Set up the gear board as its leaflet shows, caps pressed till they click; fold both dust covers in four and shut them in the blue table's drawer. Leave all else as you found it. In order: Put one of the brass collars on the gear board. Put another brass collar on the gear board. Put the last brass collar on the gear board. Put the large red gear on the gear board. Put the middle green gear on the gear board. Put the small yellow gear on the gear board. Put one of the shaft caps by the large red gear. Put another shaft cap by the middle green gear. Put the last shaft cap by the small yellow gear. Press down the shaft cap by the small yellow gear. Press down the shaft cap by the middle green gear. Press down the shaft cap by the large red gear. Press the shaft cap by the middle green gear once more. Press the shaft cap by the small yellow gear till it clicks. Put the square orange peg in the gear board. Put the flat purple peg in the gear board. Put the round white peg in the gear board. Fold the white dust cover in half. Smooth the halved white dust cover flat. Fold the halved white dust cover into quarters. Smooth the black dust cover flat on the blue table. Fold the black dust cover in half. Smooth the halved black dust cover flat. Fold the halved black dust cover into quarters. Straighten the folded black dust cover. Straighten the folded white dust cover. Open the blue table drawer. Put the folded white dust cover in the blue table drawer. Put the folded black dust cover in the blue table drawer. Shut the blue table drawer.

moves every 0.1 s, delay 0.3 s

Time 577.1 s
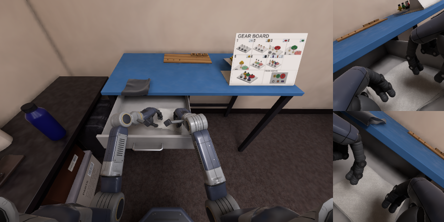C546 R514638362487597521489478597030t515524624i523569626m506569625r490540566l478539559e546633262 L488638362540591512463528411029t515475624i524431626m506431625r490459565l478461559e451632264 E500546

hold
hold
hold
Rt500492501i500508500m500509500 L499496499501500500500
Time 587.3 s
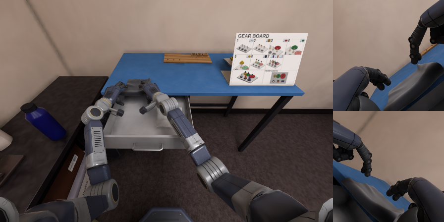C546 R468615393464574556460433563087t515496624i524598626m506598625r490540566l478539559e539618287 L439615392515571569485571431084t515503625i524404625m506404625r490459565l478461559e445629272 E500546

R494500510 L502499511
R494500510 L502499511
R495500510 L502500511
R495500510 L503501511
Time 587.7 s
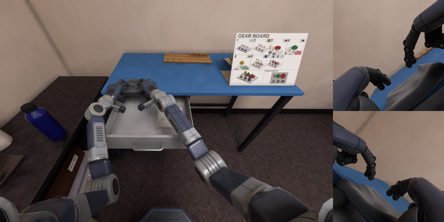C546 R465615398464574556460433563088t515495624i524598626m506598625r490540566l478539559e537614291 L439616398515571569485571431084t515503625i524404625m506404625r490459565l478461559e445627276 E500546

R495501510 L502500511
R494501510 L502501511
R495502510 L502501511
R495502509 L502502510
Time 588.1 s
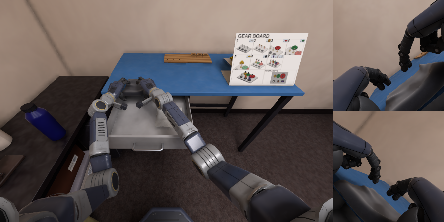C546 R462616403464574556460433563088t515495624i524598626m506599625r490540566l478539559e535609295 L440616403515571569485571431084t515503625i524404625m506404625r490459565l478461559e444625280 E500546

R496503508 L502502509
R497502505 L502501507
R499500503 L501500504
hold
